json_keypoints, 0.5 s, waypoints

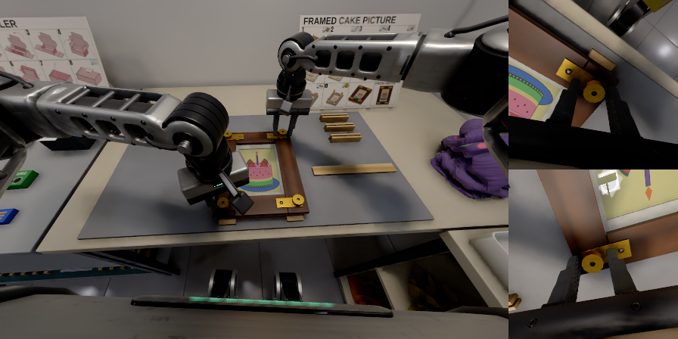R 523 -70 63, 0 0 -100, -3 100 0, 34. L 281 78 64, 0 0 -100, -44 90 0, 35. Base. Head 2 53. Camera 114 3 408, 60 2 -80, 4 -100 0
{"right": {"points": [523.3, -70.3, 183.3, 524.1, -96.8, 63.2, 522.6, -42.6, 63.4]}, "left": {"points": [280.8, 77.2, 184.5, 268.8, 102.3, 64.6, 293.0, 53.2, 64.4]}, "base": [0.0, 0.0, 0.000], "head": [0.036, 0.925]}

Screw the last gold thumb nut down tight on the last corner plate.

{"right": {"points": [523.9, -70.8, 183.8, 547.1, -84.0, 63.7, 499.9, -57.2, 63.9]}, "left": {"points": [280.9, 77.4, 183.9, 277.8, 86.8, 63.9, 284.0, 67.8, 63.9]}, "base": [-0.2, 0.0, 0.000], "head": [0.035, 0.923]}
